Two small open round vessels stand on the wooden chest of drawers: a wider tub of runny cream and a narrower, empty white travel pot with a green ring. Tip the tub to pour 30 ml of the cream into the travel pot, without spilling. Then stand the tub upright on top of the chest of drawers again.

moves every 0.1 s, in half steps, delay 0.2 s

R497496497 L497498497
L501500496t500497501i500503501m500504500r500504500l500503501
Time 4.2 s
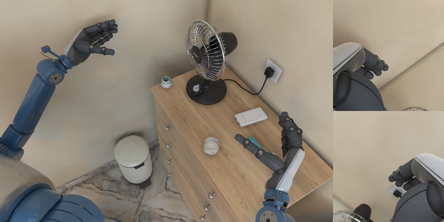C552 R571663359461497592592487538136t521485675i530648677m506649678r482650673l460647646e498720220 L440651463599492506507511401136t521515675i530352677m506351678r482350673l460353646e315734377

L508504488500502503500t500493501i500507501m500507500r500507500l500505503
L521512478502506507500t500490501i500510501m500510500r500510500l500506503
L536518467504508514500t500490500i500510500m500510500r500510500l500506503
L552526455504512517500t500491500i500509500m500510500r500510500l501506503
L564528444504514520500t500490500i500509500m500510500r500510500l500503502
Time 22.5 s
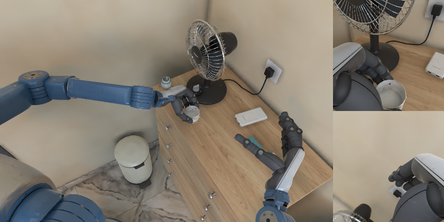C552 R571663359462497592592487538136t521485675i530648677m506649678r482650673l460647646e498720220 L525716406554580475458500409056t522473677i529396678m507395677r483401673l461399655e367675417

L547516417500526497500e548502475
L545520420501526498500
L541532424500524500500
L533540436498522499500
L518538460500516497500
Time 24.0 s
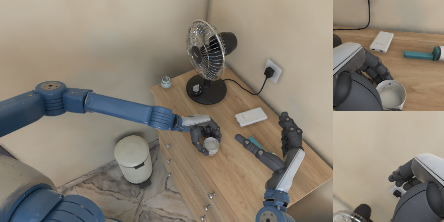C552 R571663359462497592592487538136t521485675i530648677m506649678r482650673l460647646e498720220 L540729380545580460434500425056t522473677i529396678m507395677r483401672l461399655e382679408

Lt500501500i500500499m500500499
Li500500499m500499500r500499500l500499500
Lt500501500i500499500m500499500r500498500l500498500
Li500499500m500499500
Lt500503500i500497500m500497500r500496500l500496500
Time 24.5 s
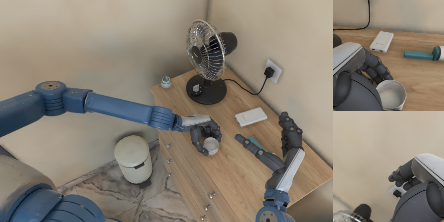C552 R571663359462497592592487538136t521485675i530648677m506649678r482650673l460647646e498720220 L540729380545580460434500425060t522475677i530394678m506394677r483401672l461397655e382679408

Lt500506500i500494500m500493500r500492500l500491500
Li500494501r500484500l500489500
Lr499483500l500490500
Lm499499500r499487500
Lr499493500
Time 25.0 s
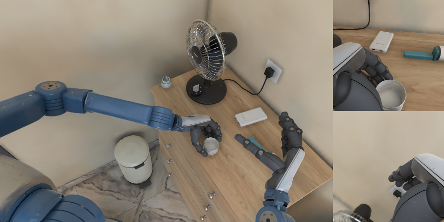C552 R571663359462497592592487538136t521485675i530648677m506649678r482650673l460647646e498720220 L540729380545580460434500425073t522481677i530387678m506387677r483383672l461384655e382679408

Li500499500
L494494500t500504500i500496500m500496501r499495500l500496500e503490503
L492488503i500495500r499495501
L485474511m500496500r500499501
L476458516i500499500m500499500r501505500
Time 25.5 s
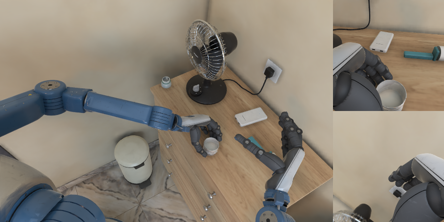C552 R571664359461497592592487538136t521485675i530648677m506649678r482650673l460647646e498720220 L539728381545580460434500425080t522484677i530383678m506383678r482375673l460379655e381678409

L466440524t500504500i500497500m500496500r501502500l500496500
L458426527t500506500i500494500m500494500r500497500l500494499e471458534
L452420525e466452537
L451422521e463454534
L453430515e465460528
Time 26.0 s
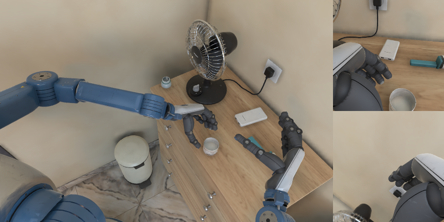C552 R571663359461497592592487538136t521485675i530648677m506649678r482650673l460647646e498720220 L531713387546580461435500424092t522490677i530377678m505377678r482376673l460373655e373670417

L457438511t500501500
L466456506
L477472502
hold
hold
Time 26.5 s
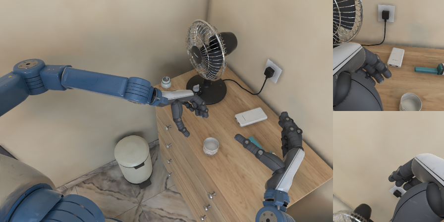C552 R571663359462497592592487538136t521485675i530648677m506649678r482650673l460647646e498720220 L521700390545580460434500425094t521491677i530376678m505376678r482375673l460373654e365663422

hold
hold
hold
L496496499
hold
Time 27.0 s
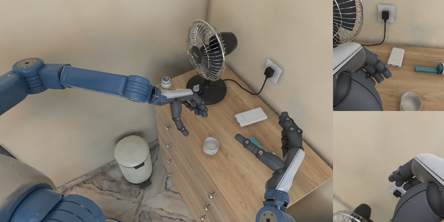C552 R571663359461497592592487538136t521485675i530648677m506649678r482650673l460647646e498720220 L521699390545580460434500425094t521491677i530376678m505376678r482375673l460373654e364663423

hold
hold
hold
hold
hold
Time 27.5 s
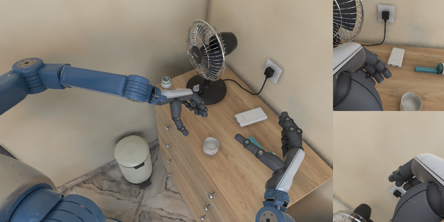C552 R571663359462497592592487538136t521485675i530648677m506649678r482650673l460647646e498720220 L521699390545580460434500425094t521491677i530376678m505376678r482375673l460373654e364663423

hold
hold
hold
hold
hold
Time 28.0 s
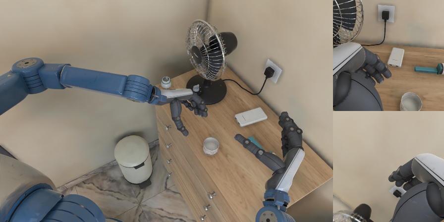C552 R571663359462497592592487538136t521485675i530648677m506649678r482650673l460647646e498720220 L521699390545580460434500425094t521491677i530376678m505376678r482375673l460373654e364663423

done
